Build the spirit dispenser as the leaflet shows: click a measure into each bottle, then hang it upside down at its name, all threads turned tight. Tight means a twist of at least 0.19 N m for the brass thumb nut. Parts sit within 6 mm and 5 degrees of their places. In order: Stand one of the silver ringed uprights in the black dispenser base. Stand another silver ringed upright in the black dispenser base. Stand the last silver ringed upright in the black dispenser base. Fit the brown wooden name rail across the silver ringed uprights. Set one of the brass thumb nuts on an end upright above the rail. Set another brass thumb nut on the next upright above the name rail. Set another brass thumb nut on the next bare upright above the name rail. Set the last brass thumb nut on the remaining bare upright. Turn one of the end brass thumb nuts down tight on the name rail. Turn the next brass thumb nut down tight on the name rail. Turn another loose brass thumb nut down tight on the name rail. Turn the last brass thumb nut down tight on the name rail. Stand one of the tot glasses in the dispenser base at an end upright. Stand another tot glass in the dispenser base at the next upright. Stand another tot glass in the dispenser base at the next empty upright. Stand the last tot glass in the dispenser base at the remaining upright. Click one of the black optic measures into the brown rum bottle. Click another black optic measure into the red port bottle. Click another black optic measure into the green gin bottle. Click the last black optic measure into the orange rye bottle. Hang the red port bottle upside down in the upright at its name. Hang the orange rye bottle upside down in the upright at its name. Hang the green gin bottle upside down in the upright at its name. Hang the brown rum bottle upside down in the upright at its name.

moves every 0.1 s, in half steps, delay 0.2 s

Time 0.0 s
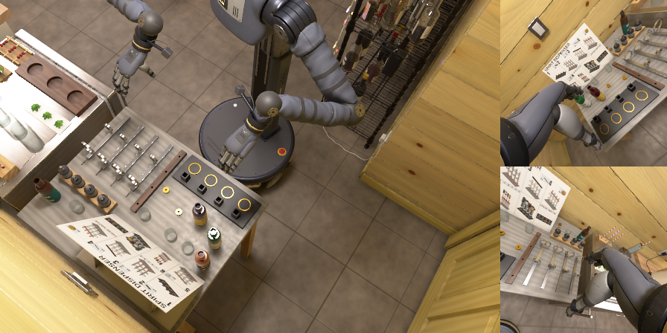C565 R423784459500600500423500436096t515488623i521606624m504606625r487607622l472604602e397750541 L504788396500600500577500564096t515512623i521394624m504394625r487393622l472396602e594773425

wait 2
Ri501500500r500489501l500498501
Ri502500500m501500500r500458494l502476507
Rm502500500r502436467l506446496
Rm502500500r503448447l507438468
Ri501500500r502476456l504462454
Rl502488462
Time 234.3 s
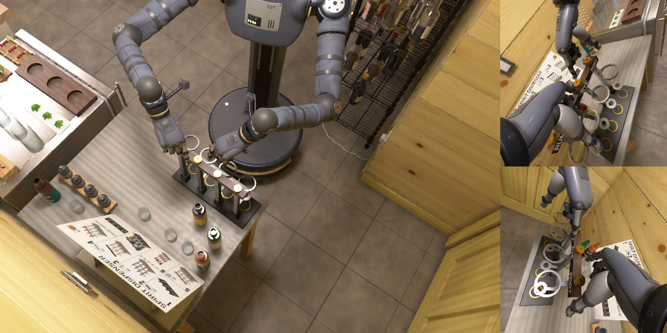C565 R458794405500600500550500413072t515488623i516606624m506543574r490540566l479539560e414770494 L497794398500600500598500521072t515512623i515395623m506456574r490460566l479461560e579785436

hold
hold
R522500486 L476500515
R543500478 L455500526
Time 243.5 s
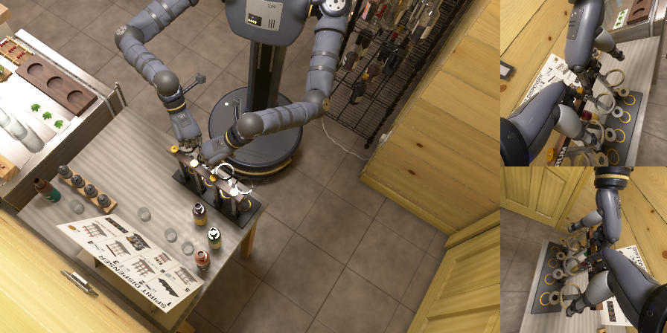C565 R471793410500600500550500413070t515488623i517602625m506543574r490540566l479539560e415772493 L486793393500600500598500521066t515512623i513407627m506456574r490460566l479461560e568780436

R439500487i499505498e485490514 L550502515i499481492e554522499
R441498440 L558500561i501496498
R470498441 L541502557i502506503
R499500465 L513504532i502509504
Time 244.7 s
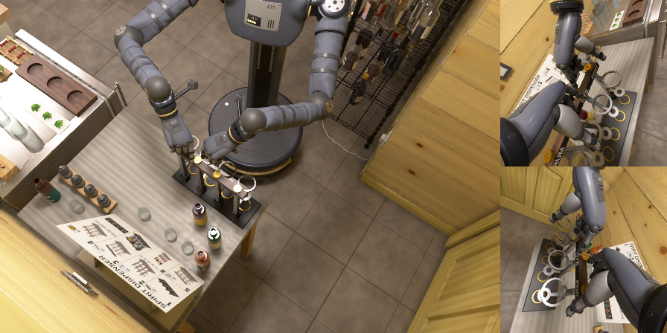C565 R464794406499600500548500412071t515488623i510603624m506543574r490540566l479539560e415771492 L489794398500600500598500520066t515512623i518406627m506456574r490460566l479461560e572783436

Ri508501501 Li496478493
Ri509500501 Li496476491
Ri510500501 L497502492i495474490
R518500510i511500501 L493502485i494473489
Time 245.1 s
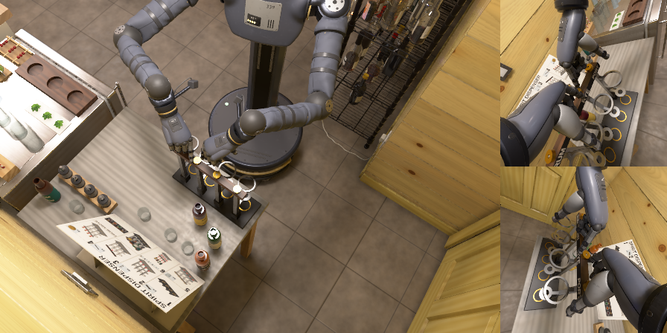C565 R463795407499600500547500412072t515488623i510606623m506543574r490540566l479539560e415771493 L489794397500600500598500519066t515512623i519407628m506456574r490460566l479461560e572782436

R521500515i512499502 L490500480i493471488
R523502521i514499502 L489500479i491469486
R523502525 L489502476i490466484
R525502520i516496503 Li489463482
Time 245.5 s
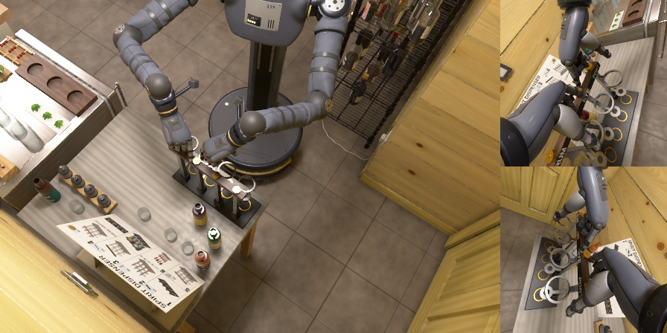C565 R463795408499600500545500411073t515488623i510608622m506543574r490540566l479539560e414771494 L489794396500600501598500518065t515512623i520408628m506456574r490460566l479461560e571782436

Ri517494504 Li489459480
Ri518492504 Li489458478
Ri518491505 Li488458477
Ri519490505 Li487459477
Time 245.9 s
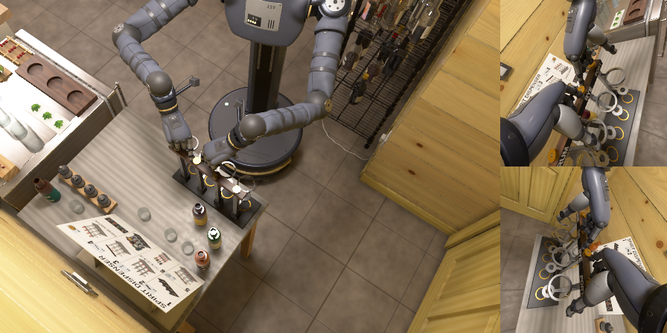C565 R463795409499600500543500410074t515488623i510610621m506543574r490540566l479539560e413771495 L489794394501600501598499518065t515512623i519409628m506456574r490460566l479461560e570781436

R523500507i520489505 L491498496i486460477
R502496485i503498501 L500496514i492471480
R483494473i490504498 L513496525i494485487
R466498488i488505498 L527498516i495489490
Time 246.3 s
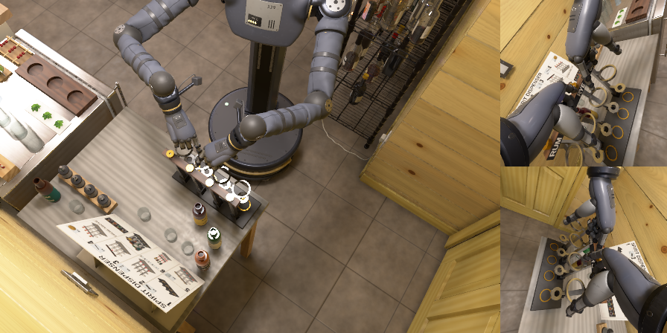C565 R466795409500600500548500412069t515488623i528600626m506543574r490540566l479539560e414772495 L489795393501600500598499521078t515512623i509382617m506456574r490460566l479461560e570781436

R458500501 L534498505i496491492
R466498495i497503499 L529496505i498495495
R480498487 L519498512i503509506
R494498490i499502499 L512498507i505516510
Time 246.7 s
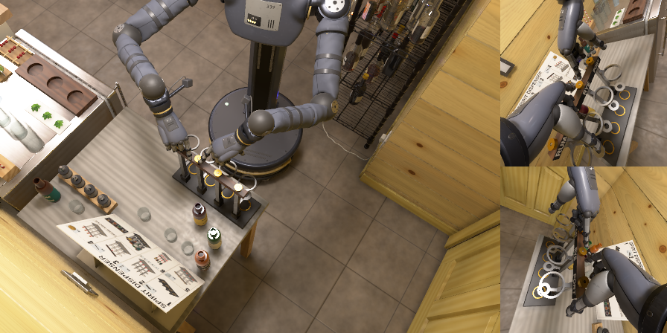C565 R459794407500600500550500413071t515488623i516604625m506543574r490540566l479539560e414771495 L495794397500600500598500521082t515512623i509375613m506456574r490460566l479461560e576784436

R501498497 L507498503i505515508
Li503509504
R502500499 L498500504
R505502490 L495502510
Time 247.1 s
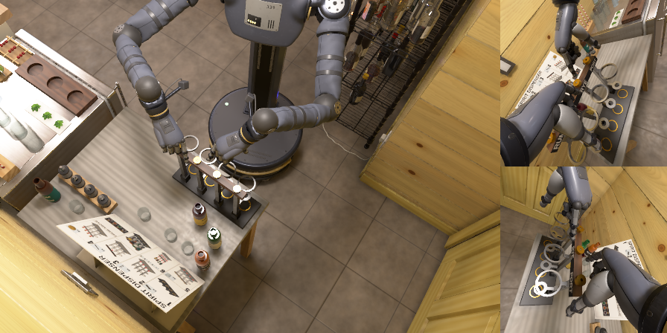C565 R458794405500600500550500413072t515488623i515606624m506543574r490540566l479539560e414770494 L497794398500600500598500521072t515512623i514394623m506456574r490460566l479461560e579785436

R508502483 L490504518
R515502486 L484504515
R523502495 L475500506
R528502511 L466498491
